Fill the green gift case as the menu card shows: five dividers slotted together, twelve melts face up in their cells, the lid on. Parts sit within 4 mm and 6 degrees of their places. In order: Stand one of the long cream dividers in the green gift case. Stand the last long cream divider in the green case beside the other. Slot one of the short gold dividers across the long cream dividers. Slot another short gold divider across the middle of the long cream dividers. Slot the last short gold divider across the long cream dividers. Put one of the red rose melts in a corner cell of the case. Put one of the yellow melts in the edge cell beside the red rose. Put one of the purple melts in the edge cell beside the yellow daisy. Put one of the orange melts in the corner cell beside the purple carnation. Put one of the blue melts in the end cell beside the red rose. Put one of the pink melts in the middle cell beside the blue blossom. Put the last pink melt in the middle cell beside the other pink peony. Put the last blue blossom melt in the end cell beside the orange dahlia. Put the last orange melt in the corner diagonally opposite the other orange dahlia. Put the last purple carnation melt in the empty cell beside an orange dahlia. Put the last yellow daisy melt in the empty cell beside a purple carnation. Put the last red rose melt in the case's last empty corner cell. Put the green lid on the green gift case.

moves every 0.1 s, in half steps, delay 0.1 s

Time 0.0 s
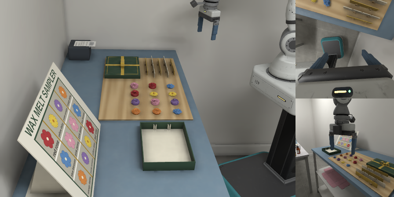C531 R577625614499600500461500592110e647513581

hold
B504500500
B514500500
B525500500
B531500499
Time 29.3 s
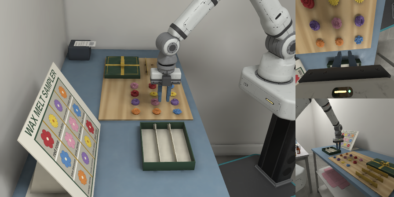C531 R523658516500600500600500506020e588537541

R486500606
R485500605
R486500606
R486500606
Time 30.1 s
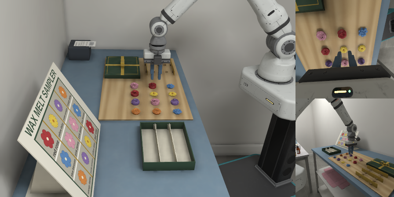C531 R516658562500600499600500507020e585536563

R486500606
R485498605
R486498606
R486500606
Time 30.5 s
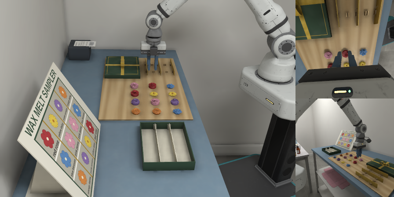C531 R512658585500600500600500507020e583538575

R486500606
R485500605
R486500598
R487500583
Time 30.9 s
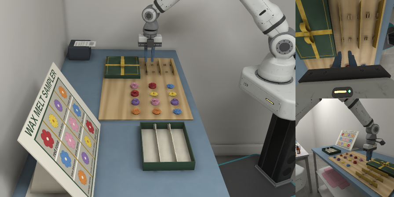C531 R509658608500600500600500507020e581542586

R491500563
R494500545
R497498529
R499500517500498500500
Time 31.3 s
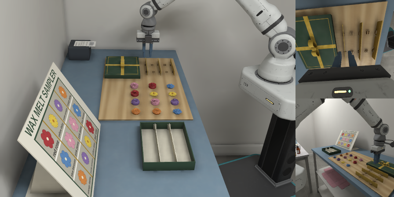C531 R507658621500600500600500507020e579546593

R498500509
R499500504
hold
hold
hold
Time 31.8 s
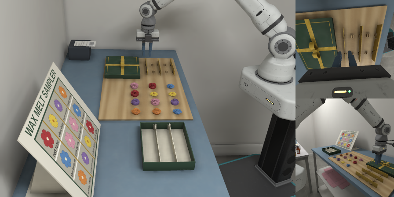C531 R507658623500600500600500508020e579547595

hold
R502510501500502500500
R500524503500504500500
R500538503
R500544500
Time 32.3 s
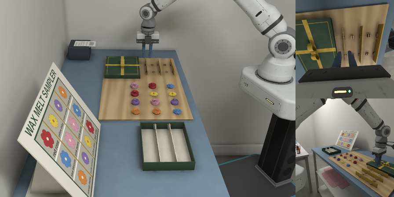C531 R507661623500600500600500506020e578548595

R501546498
R500540500
R500532500
R500522500
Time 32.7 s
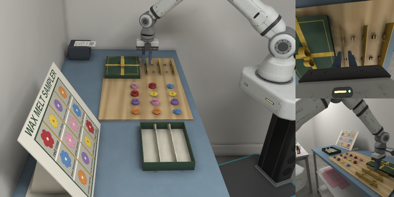C531 R507671623500600500600500506020e575553597

R500516500
R500510500
R500506500
hold
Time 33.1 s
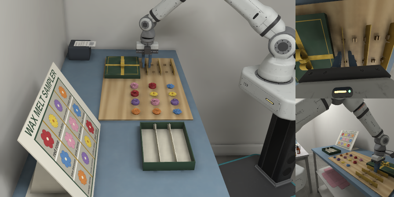C531 R507674623500600500600500506020e573555597

R500500500500500500480
hold
hold
hold
hold
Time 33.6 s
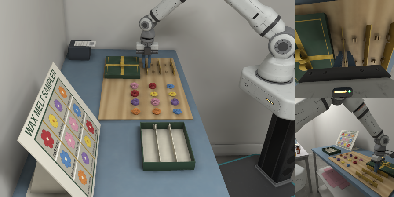C531 R507674623500600500600500506010e573555597

hold
hold
hold
R500490500
R500476500
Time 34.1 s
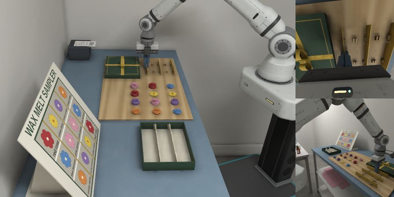C531 R507674623500600500600500506001e573555597

R500460500
R501450496
R502444476
R506446450500498500500
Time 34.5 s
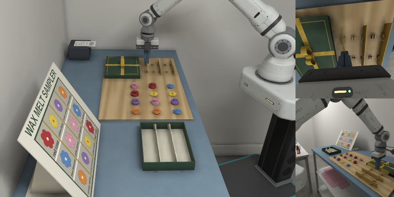C531 R507666623500600500600500506001e576551596

R508458423500488500500
R509474403500478500500
R509490393500472500500
R511496391500472500500
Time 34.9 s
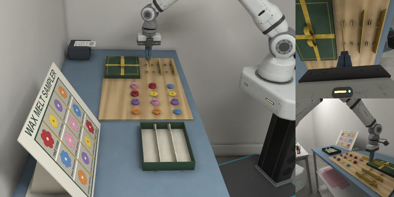C531 R508657607500600500599500515001e580543587

R511500391500472500500
R509500393500472500500
R511500391498472499500
R511498391498472499500
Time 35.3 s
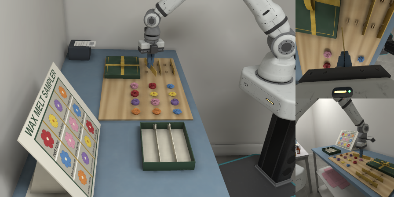C531 R511657584499600501594500535001e582538575

R509500393500472500500
R509500393500472500500
R509500393498472499500
R511500391498472499500
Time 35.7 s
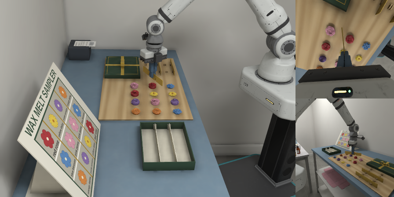C531 R513657560500600501584500554001e584537563

R511500391500470500500
R509500393499470502500
R509500393497472500500
R509500393498472499500
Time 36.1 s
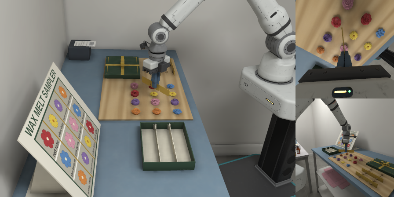C531 R516657537500600501570500571001e585537552

R509500390500472500500
R509500390500472500500
R509498393498472499500
R509500393498472499500
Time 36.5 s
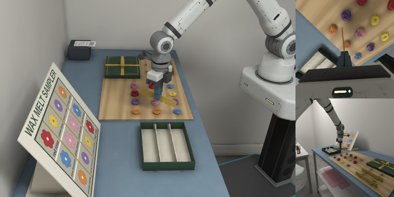C531 R518657513500600501554499584001e585540540

R509500393499472502500
R509500393499472502500
R509498393498472499500
R508500391498472499500
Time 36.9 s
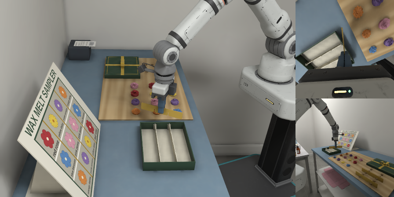C531 R520657490500600501535500594001e586544528

R509502390500472500500
R511502394500472500500
R509504408499472502500
R505506426497472500500
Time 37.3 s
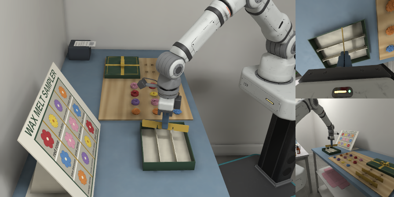C531 R523658466500600501514499599001e586553516

R504508446498478499500
R504508464500484500500
R502508479499490502500
R501506490499494502500
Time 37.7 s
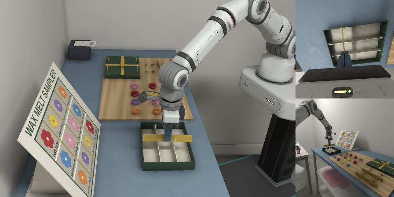C531 R524659453500600501497499600001e586559509

R500504497
R500502497500498500500
hold
hold
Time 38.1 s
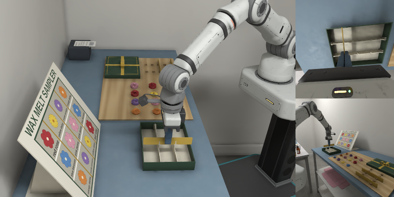C531 R524660452499600500494500600001e586560508

hold
R502508501
R503520500
R501528498
R501530498498498499500
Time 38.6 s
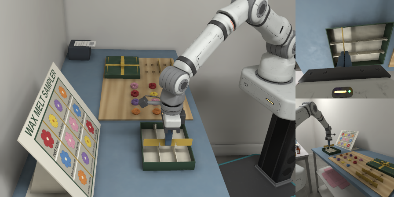C531 R524662452499600500494500600001e586561508

R502530501
R500526503500500500500
R500522500
R501520498
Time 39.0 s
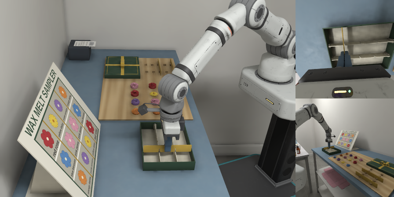C531 R524669452500600500493500600001e585564507

R500518500
R500516500
R500512500
R500514500
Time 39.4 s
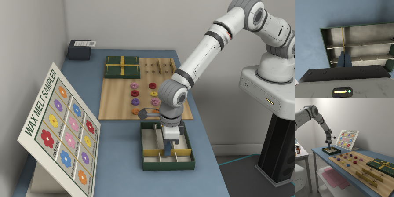C531 R524673452500600500493500600001e584566506

R500512500
R500506500
hold
R500502500
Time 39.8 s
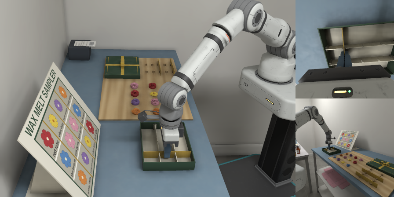C531 R524675452500600500493500600001e583568506

hold
hold
R500500500500500500519
hold
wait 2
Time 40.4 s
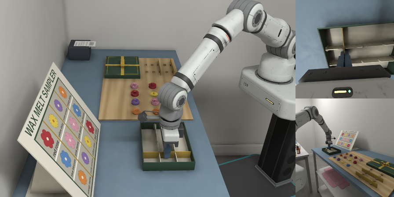C531 R524675452500600500493500600005e583568506

hold
hold
R502494501
R502484501
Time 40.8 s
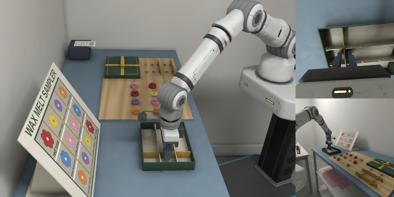C531 R524675452500600500493500600020e583568506

R500470500
R500456500
R501444514
R502440538
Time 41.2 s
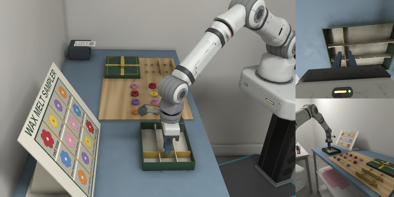C531 R524668452500600500493500600020e585565507

R500448565500506500500
R500466589500518500500
R502482603501526498500
R502492609501528498500
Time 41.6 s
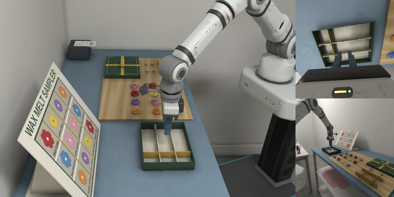C531 R524659467500600500502500600020e587553516

R502498609500528500500
R502500609500528500500
R502498609501528498500
R501500608503528500500
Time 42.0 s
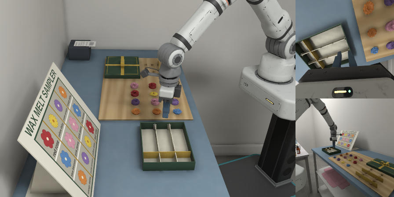C531 R524658491500600499523501597020e588543528

R501500608502528501500
R502498609500528500500
R502498609500528500500
R502500609501528498500
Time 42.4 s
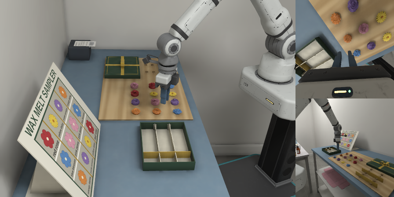C531 R524658515500600499543501590020e588537540

R501500608503528500500
R501500608502528501500
R502498609500528500500
R502498609500528500500
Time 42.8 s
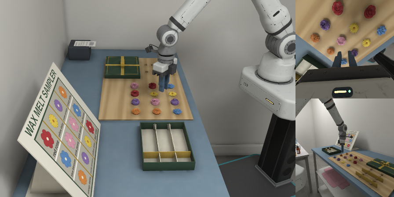C531 R524658538500600500561500579020e589534552

R501500608501528498500
R502500606503528500500
R502500609502528501500
R502498609500528500500
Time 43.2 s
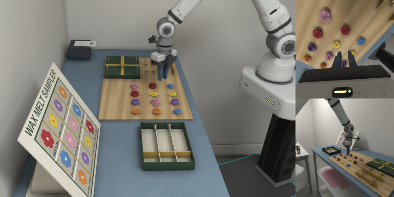C531 R524658562500600500576500565020e589532563

R501498608501528498500
R501500608503528500500
R501500608502528501500
R502500609500528500500
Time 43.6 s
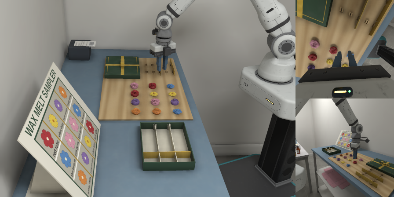C531 R524658586500600500588500547020e589533575

R502500609500528500500
R501500608503528500500
R500500599503528500500
R500500584500528500500
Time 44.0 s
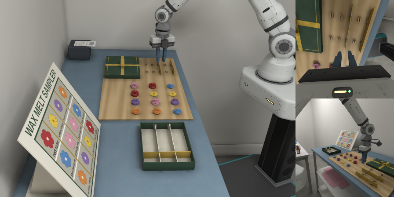C531 R524658609500600500596500527020e589535586

R500500565500524500500
R501498545502520501500
R501498530503514500500
R500500518501508498500
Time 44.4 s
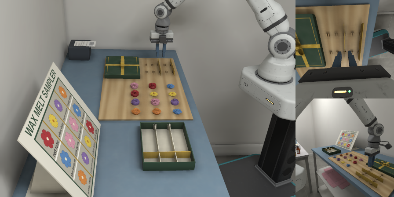C531 R524658622500600500599500510020e588537594

R499500510500504500500
hold
R502498501
hold
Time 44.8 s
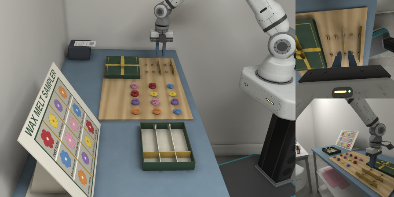C531 R524658624500600500600500508020e588538595

hold
R500500500
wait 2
R500512500500502500500
R500524500500504500500
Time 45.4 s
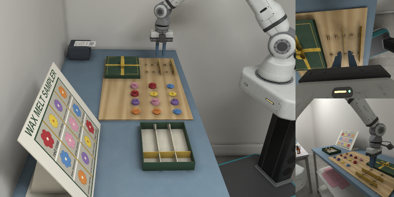C531 R524658624500600500600500508020e588538595

R500538500
R500544500
R500546500
R500540500
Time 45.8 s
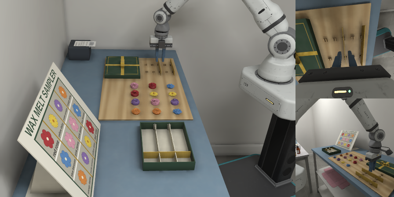C531 R524666624500600500600500506020e585542596

R500532500
R500522500
R500516500
R500510500
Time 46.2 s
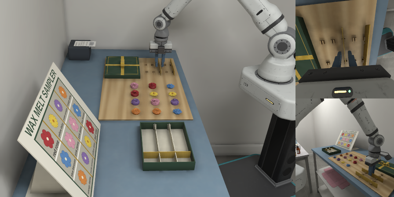C531 R524673624500600500600500506020e582545598

hold
R500502500
R500500500500500500480
R500500500
hold
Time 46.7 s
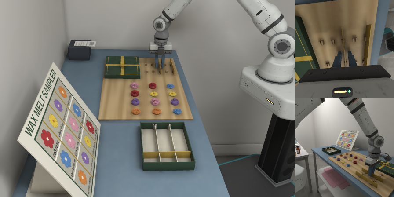C531 R524674624500600500600500506020e581546598

hold
hold
hold
hold
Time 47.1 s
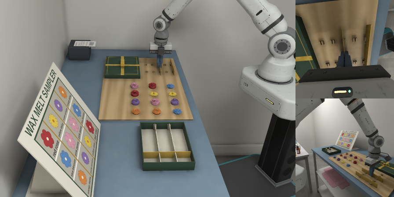C531 R524674624500600500600500506001e581546598

hold
R500490500
R500478500
R500462500
R501450496
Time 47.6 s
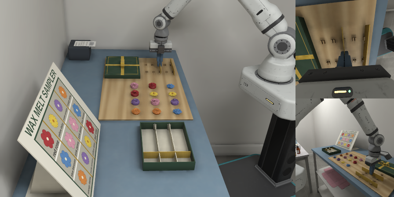C531 R524671624500600500600500506001e582545598

R499444476
R500444450500498500500
R499458421500488500500
R499476402500476500500
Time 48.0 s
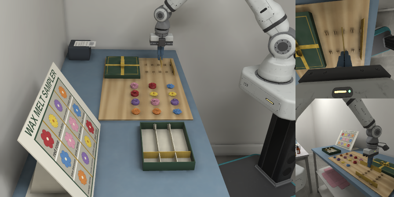C531 R523659617500600500600500508001e587538593

R498490394500470500500
R499496392498470499500
R499498392498470499500
R498500394500468500500
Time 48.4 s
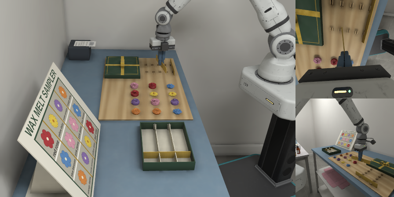C531 R524657594500600500596500529001e589533581

R498500394500468500500
R499500392497470500500
R499500392497470500500
R498500391500470500500
